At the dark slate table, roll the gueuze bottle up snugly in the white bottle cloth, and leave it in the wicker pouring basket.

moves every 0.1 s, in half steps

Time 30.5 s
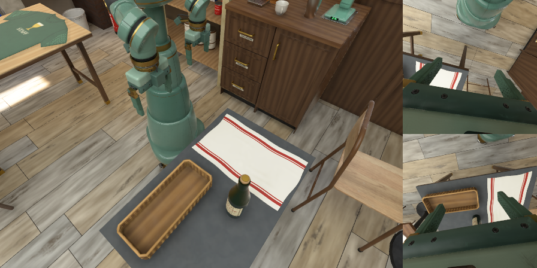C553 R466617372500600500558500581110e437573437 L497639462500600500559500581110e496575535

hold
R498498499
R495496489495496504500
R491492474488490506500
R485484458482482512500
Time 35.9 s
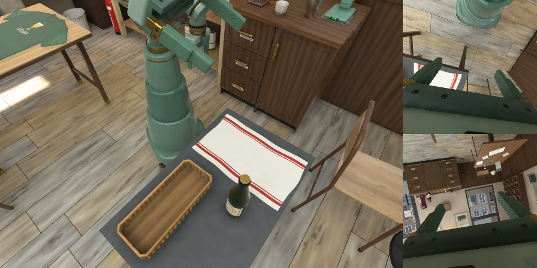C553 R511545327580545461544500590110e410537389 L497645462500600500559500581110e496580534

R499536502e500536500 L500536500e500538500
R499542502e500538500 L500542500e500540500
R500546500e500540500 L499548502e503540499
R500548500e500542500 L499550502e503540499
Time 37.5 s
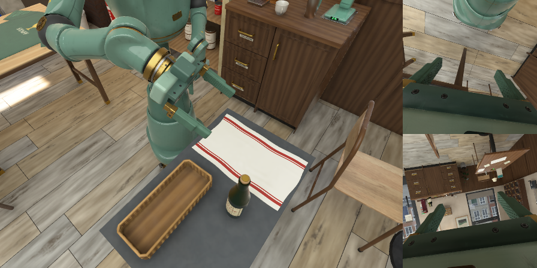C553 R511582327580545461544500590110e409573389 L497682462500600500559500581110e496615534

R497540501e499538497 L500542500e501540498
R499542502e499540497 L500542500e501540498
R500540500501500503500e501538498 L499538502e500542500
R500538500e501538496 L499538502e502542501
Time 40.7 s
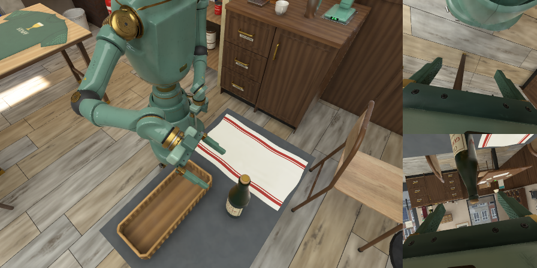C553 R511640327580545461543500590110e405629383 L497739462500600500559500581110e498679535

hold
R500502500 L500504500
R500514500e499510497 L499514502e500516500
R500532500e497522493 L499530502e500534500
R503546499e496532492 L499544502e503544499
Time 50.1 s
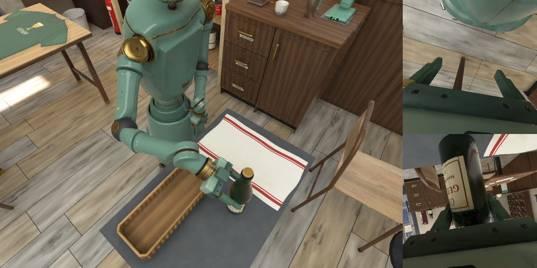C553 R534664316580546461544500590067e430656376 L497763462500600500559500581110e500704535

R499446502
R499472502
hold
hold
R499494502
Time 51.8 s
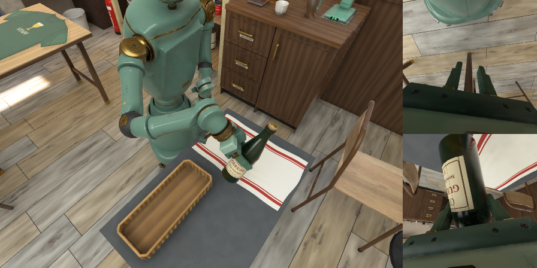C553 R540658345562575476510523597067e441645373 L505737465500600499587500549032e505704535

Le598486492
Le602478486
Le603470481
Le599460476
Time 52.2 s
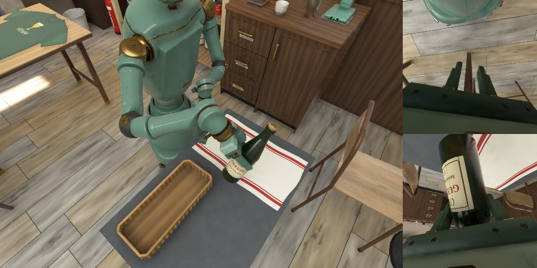C553 R540658345562575476510523597067e441645373 L505737465501600499587500549032e527699532

Le593452472
Le586446467
R498494503 L501500503e578440461
Le570436458
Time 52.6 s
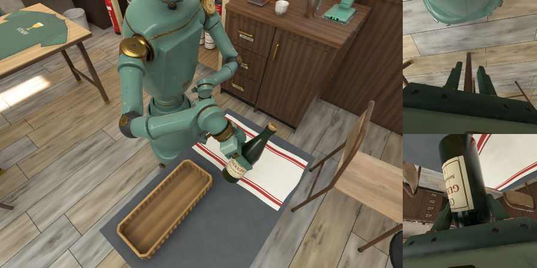C553 R540658345562575476510523597067e441645373 L505737465501600499587500549032e546688524

Le561430454
Le553426451
Le542422449
Le534420448
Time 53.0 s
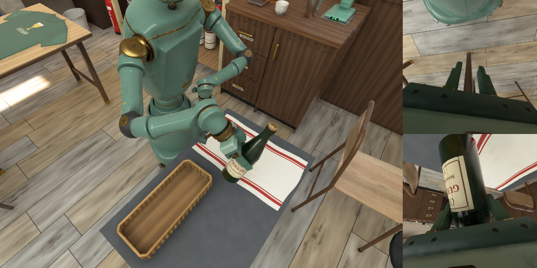C553 R540658345562575476510523597067e441645373 L505737465501600499587500549032e557672514

R502494521497494508500 L506480502502508501500e530422457
R507496556494484523500 L515450506502524501500e531432480
R515496581492478533500 L520430509499534502500
R516498586489476536500 L522424508499536502500
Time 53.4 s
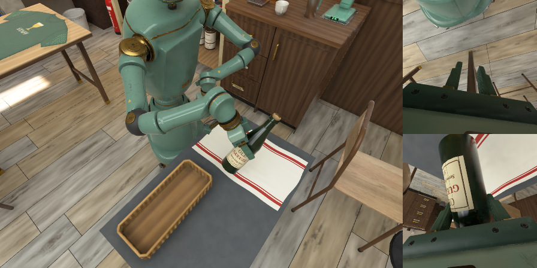C553 R542659357549585479493527596067e447642373 L508726466500600499595500531032e564657509

R514502585489474536500 L522424508500536500500
R515506583491474538500 L522422508501536498500
R515506583491474538500 L522422508503536499500
R513508584489474536500 L522424508502536501500e522434508
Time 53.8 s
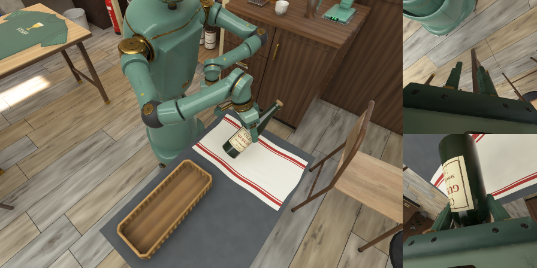C553 R546661375527594480467528590067e461636377 L513709468500600500600500504032e570644510

R514512582489474536500 L522424508500536500500e520436514
R514516582491474538500 L522424508500536500500
R514518582491474538500 L522424508500536500500
R514520582489474536500 L522424508501536498500
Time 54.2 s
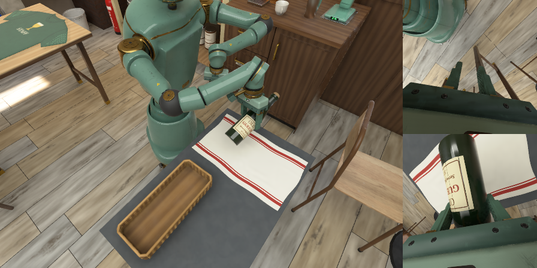C553 R549667393503597477443521579067e476630384 L518692469500600499597500476032e574630514

R515520581489474536500 L522424508501536498500
R515520581491474538500 L520424509500536500500e509458526
R514518578492476536500e568472574 L520428509500534500500e507464525
R513516572490478532500e563468578 L519434508501532498500
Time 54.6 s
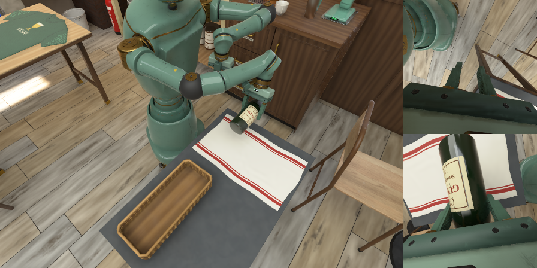C553 R551672408484594470426509567067e492625399 L523678471500600499588500453032e576620520

R509510557492482526500e547476569 L514446505501526498500
R505504538496488517500e529486549 L509464504502516501500
R502498518497494508500 L503480502502508501500
R500496507
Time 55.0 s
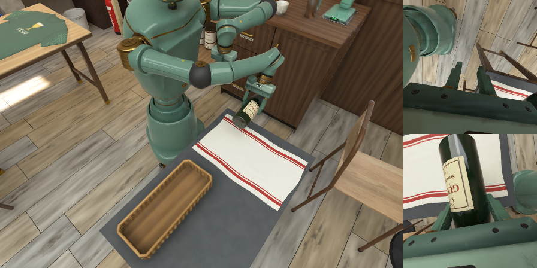C553 R553675417474589464419500559067e500622410 L525669472500600500581500441032e576615523

hold
hold
R499494502499500502500
hold
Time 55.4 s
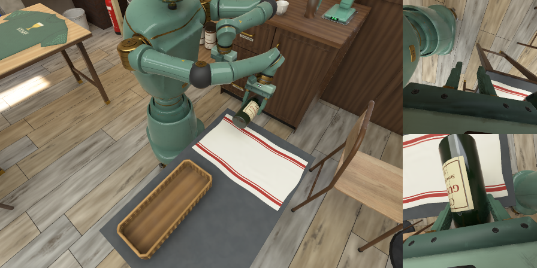C553 R553675417473589464420500559067e500622410 L525669472500600500581500441032e576615523

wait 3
R496492502
hold
hold
R499494502
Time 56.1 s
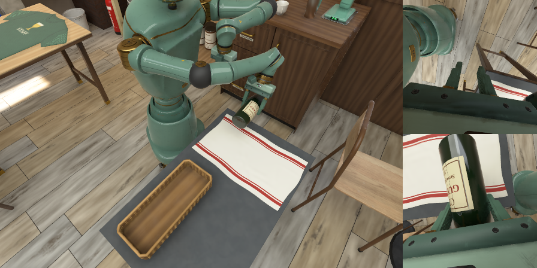C553 R553675417473589464419500559067e500622410 L525669472500600500581500441032e576615523

hold
hold
B501499499
R499494502 B504496499
L497498501 B507494498
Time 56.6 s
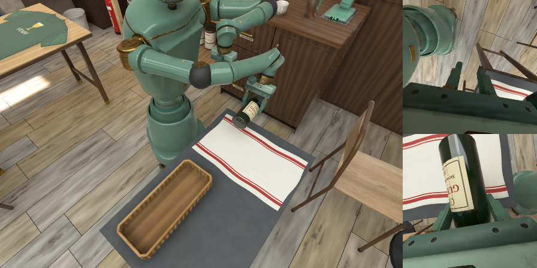C553 R553675415473589464420500559067e500622409 L525669470500600500581500441032e576615521

B510492497
B512489496
B514487495
B516486494
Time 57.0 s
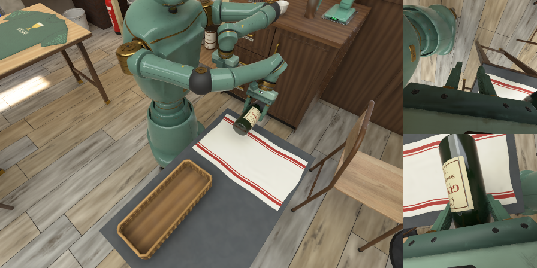C553 R553675406473589464420500561067e500622402 L526669461500600500580500440032e578615513

B518484493
B519483493
B520482493
B520482493
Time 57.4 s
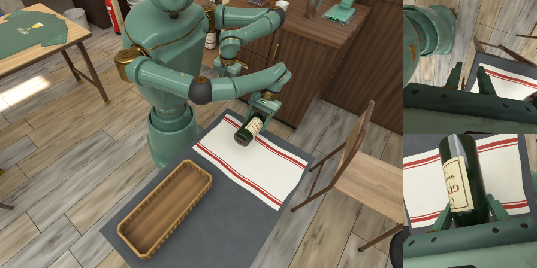C553 R553675392472589465422500562067e500622389 L527669448500600500579500438032e580615499

B520482493
B520482493
B519483493
B518484494
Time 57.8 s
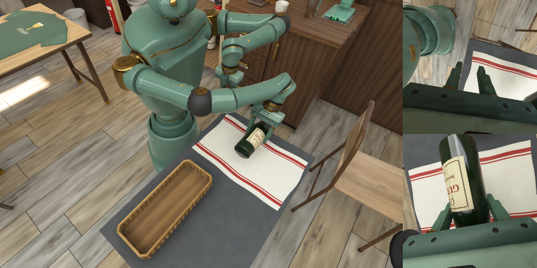C553 R553675379471589465423500564067e500622377 L528669435500600500577500436032e582615485

B517485495
B515487495
B513489495
B510491496
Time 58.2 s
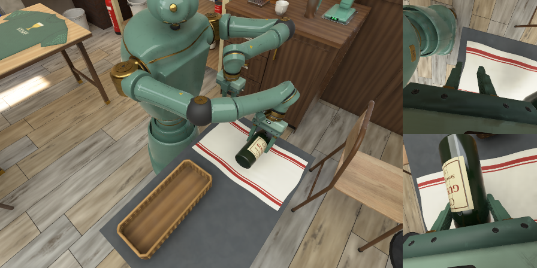C553 R553675370471589466424500565067e499622367 L529669426500600500576500435032e584615474

B507493497
B505495498
hold
hold
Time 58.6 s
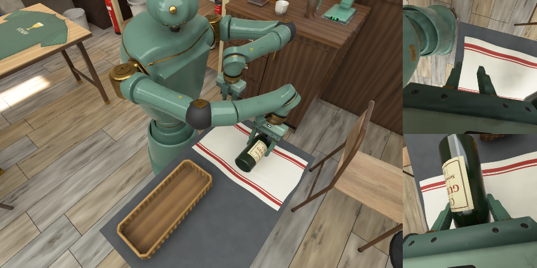C553 R553675366470589466424500566067e499622364 L529669423500600500576500435032e584615470

hold
hold
hold
hold
hold
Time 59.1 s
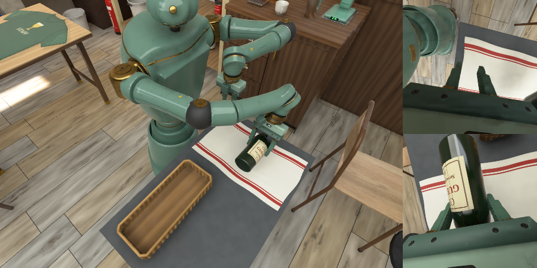C553 R553675366470589466424500565067e499622364 L529669423500600500576500435032e584615470

R499506502
R497520501
R496540499
R496556499
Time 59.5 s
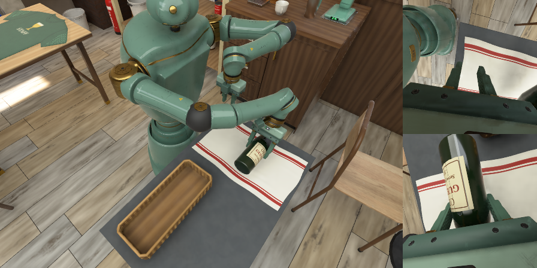C553 R552681366471589466424500565067e499626363 L529669423500600500576500435032e584615470

R494564501499498502500
R494558501
R496540502
R497522501
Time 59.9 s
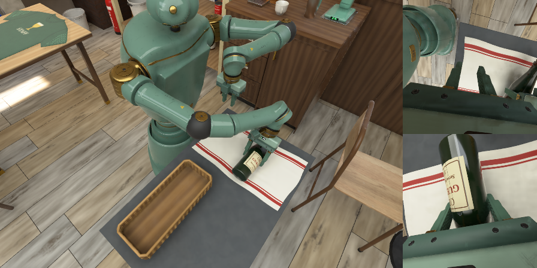C553 R552693366470589466424499565067e499635364 L529669423500600500576500435032e584615470

R499510502
R499508502498500499525
hold
hold
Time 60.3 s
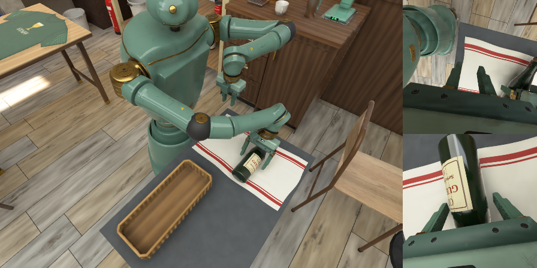C553 R552696366471589465424500565091e498637364 L529669423500600500576500435032e584615470

hold
hold
hold
R497480501
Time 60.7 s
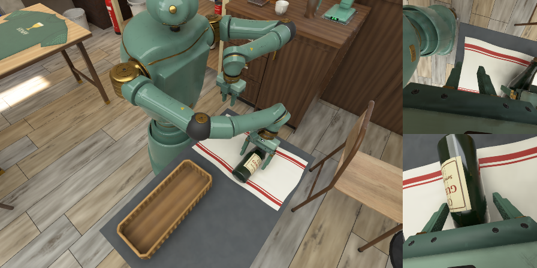C553 R551696366471589465424500565092e498637364 L529669423500600500576500435032e584615470

R500456500
R499428502
R491410506503500499490 L499502502
R463426518509500494500 L497510501
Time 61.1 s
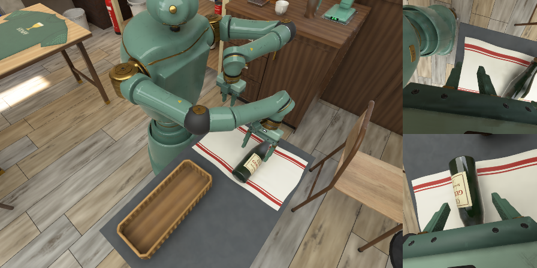C553 R550680367472590466424501565081e498626362 L529670423500600500576500435032e584615470

R432458531514500487481e443466431 L496520499
R412490539516500487500e429494427 L496528499
R406512545519502486488e427514433 L496530499
R404520548520502485500e426526439 L497530501
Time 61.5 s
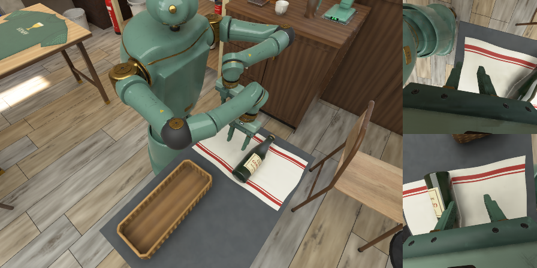C553 R531679375483596478424502565057e483624347 L528676423500600500576500435032e584620469

R403522545521500488488e424532448 L497530498
R403522545521500488500e426536456 L497528498
R405522546520502485489e422540461 L497530501
R408530546519502486500e424546469 L497536501
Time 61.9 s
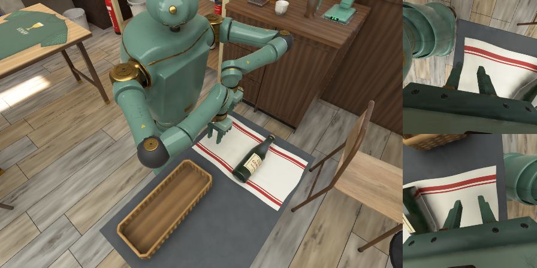C553 R510684385495600492424501565034e466631336 L528683423500600500576500435032e584626468

R417538540518500488500e428554482 L496544499
R445552527513500492500 L497558501
R473562515 L499564502
R491556506 L502556501
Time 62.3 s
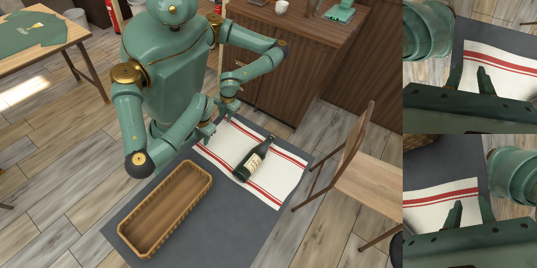C553 R500696390500600500424500565034e454644334 L528696422500600500576501435032e584636468

R496540502500500500497 L500540500
R497524501 L497524501
R497514501 L497512501
R500506500 L499510502
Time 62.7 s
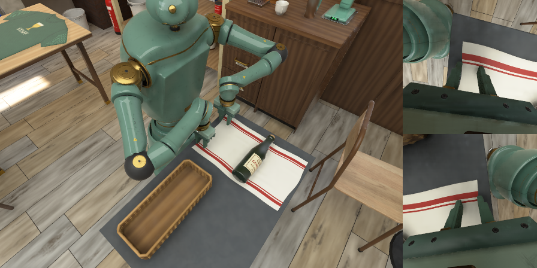C553 R500701390500600499424501565031e453648335 L528700422500600500576500435032e583640468

hold
hold
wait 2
R506504495500500500490 L504508498500500500490
R511504491500500500490 L510506492500500500490
